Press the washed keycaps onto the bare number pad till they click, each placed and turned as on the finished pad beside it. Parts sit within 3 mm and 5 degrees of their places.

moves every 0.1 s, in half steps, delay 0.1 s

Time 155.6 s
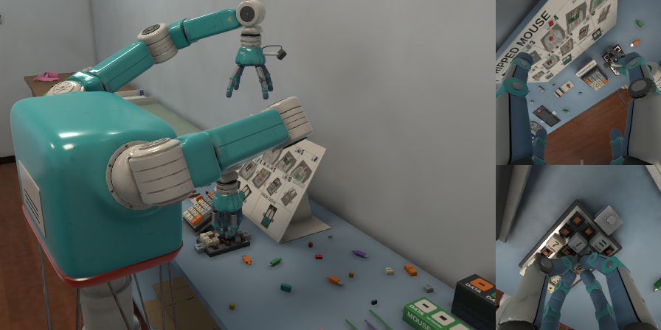C522 R484669537500600500548500412011t500488623i512500623m500512624r487500623e517574487 L500579582499600500556500417126t500573623i573500623m500427623r427500623e433547597

hold
Rt500505497i494500497m499492496r507500496
Rt500502499i498500499m500497499r502500499
Rt500499500i501500500m500501500r499500500
Rt500498500i502500500m500502500r498500500
Rt500497500i503500500m500503500r497500500
Rt500496500i505500500m500504500r496500500
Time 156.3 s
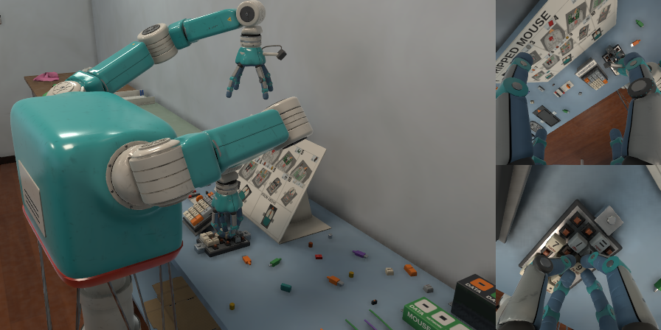C522 R484669537500600500548500412014t500486623i513500623m500514624r486500624e517575487 L500579582499600500556500417126t500573623i573500623m500427623r427500623e433547597

Rt500494500i506500500m500507499r495500500
hold
Rm500504499
Ri502500500
hold
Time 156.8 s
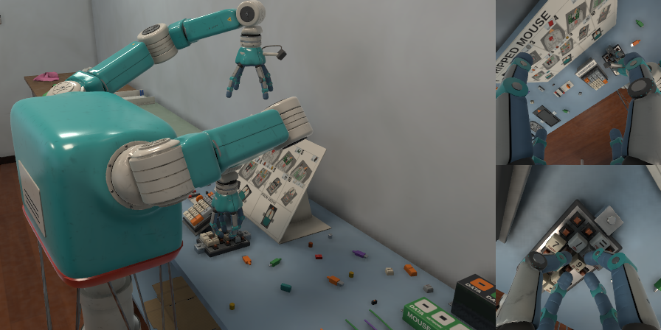C522 R484669537500600500548500412027t500480623i519500623m500520623r481500623e517575487 L500579582499600500556500417126t500573623i573500623m500427623r427500623e433547597

hold
R498490499t500506500i495500500m500495500r506500500
R498484499i495500500
R498486499t500506500m500495500r506500500
Rt500506500i495500500m500495500r506500499
Rt500506500i495500500m500495500r506500499
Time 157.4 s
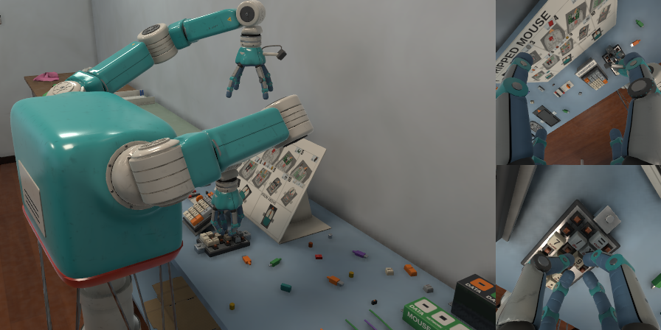C522 R484667537500600500548500412018t500485623i516500623m500517623r485500624e517573487 L500579582499600500556500417126t500573623i573500623m500427623r427500623e433547597

Ri495500500m500495500
R498502499t500501500r502500500
R498508499t500508495i489500494m500488494r511500494
R499516497t500501500i497500500m500497500r501500500
R499520497t500507496i491500495m500491495r509500495
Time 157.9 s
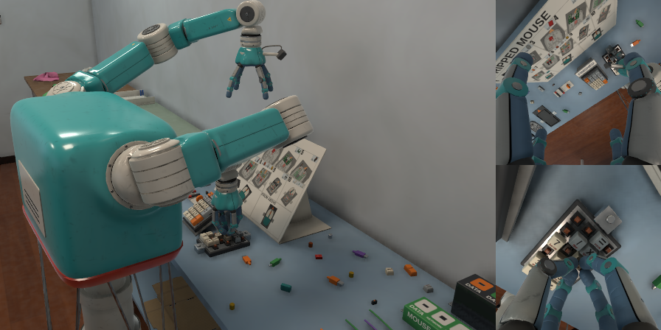C522 R484668537500600500548500412004t500492623i509500622m500509623r492500622e517574487 L500579582499600500556500417126t500573623i573500623m500427623r427500623e433547597

R498520499t500502499i498500499m500498499r502500499
R498528499t500499500i501500501m500501501r498500501
Rt500502499i497500499m500498499r502500499
R499526497t500509496i488500494m500488494r512500494
Rt500516490i478500485m500478485r522500485
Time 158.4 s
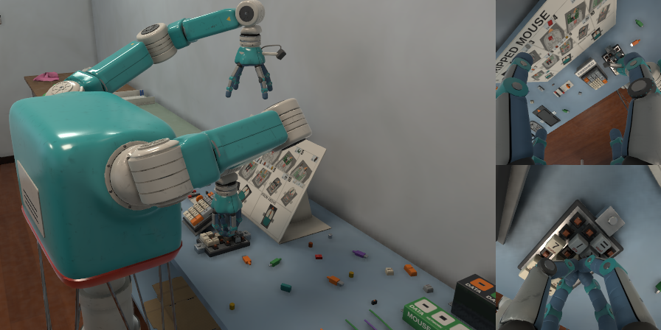C522 R484670537501600500548500412001t500493622i507500621m500507621r493500621e517575487 L500579582499600500556500417126t500573623i573500623m500427623r427500623e433547597

Rt500521484i472500477m500472477r528500477
R500520496t500520485i473500478m500473478r527500478
R501500494t500512491i482500487m500482487r518500487
R503474490t500497499i500500498m500500498r500500498
R514446471t500486502i514500503m500513503r486500503
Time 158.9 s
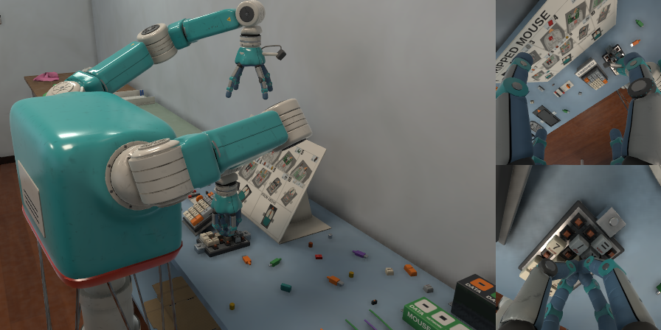C522 R484670537500600500548500412000t500494621i505500620m500506620r495500620e517575487 L500579582499600500556500417126t500573623i573500623m500427623r427500623e433547597

R522430449t500486502i515500503m500514503r485500503
R530434432t500489502m500512503r487500503
R538440425
R539446423
R537446422e526448417
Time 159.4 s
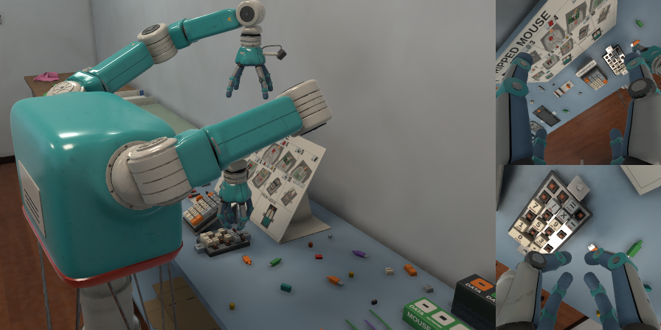C522 R491654523500600500548500412027t500479623i520500623m500520623r480500623e526562472 L500579582499600500556500417126t500573623i573500623m500427623r427500623e433547597

R535444422
R535444422
R538446421
R536448424
R529456439
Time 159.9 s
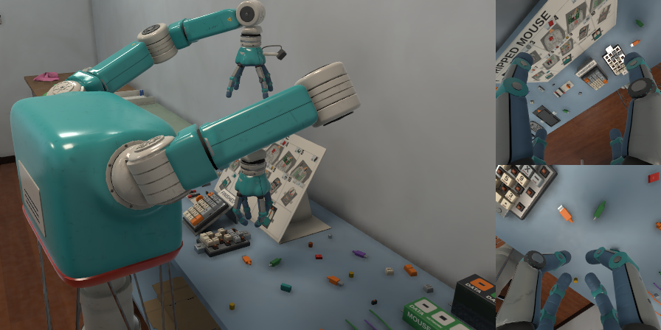C522 R502640501500600501548500412028t500479623i521500623m500521623r479500623e532549446 L500579582499600500556500417126t500573623i573500623m500427623r427500623e433547597

R522466455
R512480475
hold
hold
hold
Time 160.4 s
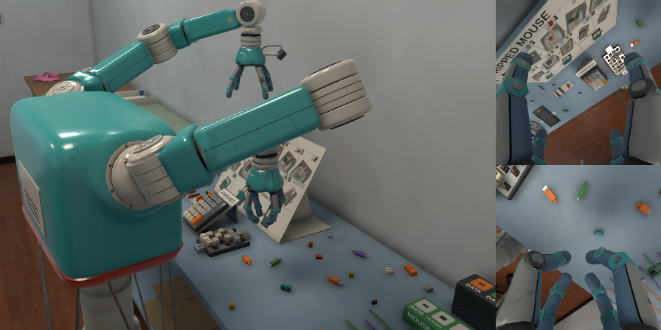C522 R507632491500600500548500412028t500479623i521500623m500521623r479500623e531546431 L500579582499600500556500417126t500573623i573500623m500427623r427500623e433547597

B500500501
B501500508
B503500522
R497498501 B504501539
L496498503 B506502552
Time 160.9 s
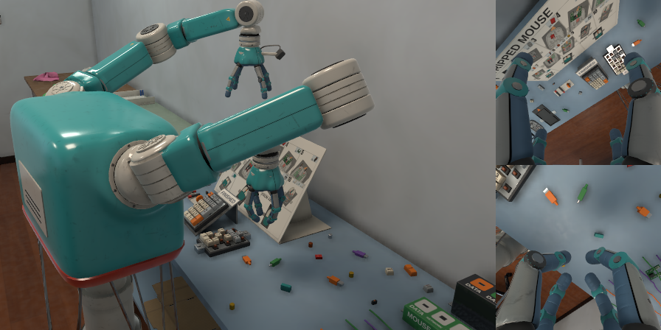C522 R507633494500600500550500414028t500479623i521500623m500521623r479500623e534546435 L498579584499600500559501419126t500573623i573500623m500427623r427500623e431547598

R499498502 B507504559
B508505563
L498498499 B508507564
B508510558
B508513549
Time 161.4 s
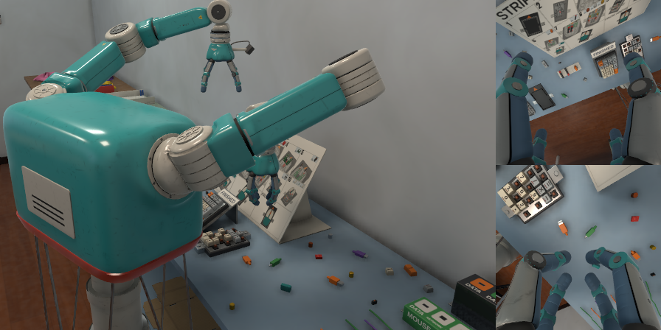C522 R507633517500600500570500428028t500479623i521500623m500521623r479500623e547546467 L475579603499600500577500436126t500573623i573500623m500427623r427500623e407547600

B507515540
B506517529
L500496497 B505518520
hold
hold
